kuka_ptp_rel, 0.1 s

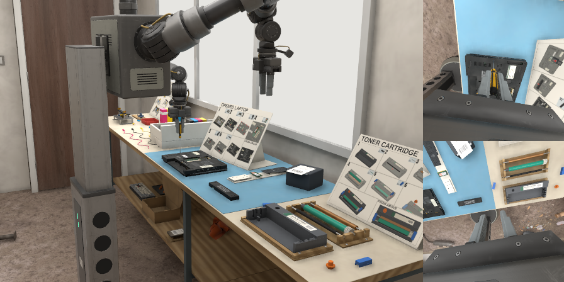R joints 128 40 -123 123 -69 20 -12, 449 -291 1242, 0 0 -100, -1 -100 0, 30. L joints 65 59 -89 92 -70 -13 20, 454 456 953, 0 0 -100, 99 -17 0, 14. Torso joints 931. Base. Camera -498 -1609 1457, 47 85 -24, 88 -48 0

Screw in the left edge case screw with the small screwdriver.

L: PTP_REL {A1 0.40, A2 0.21, A3 -0.83, A4 0.41, A5 0.67, A6 -0.01, A7 -9.82}
L: GRIP(0.0)
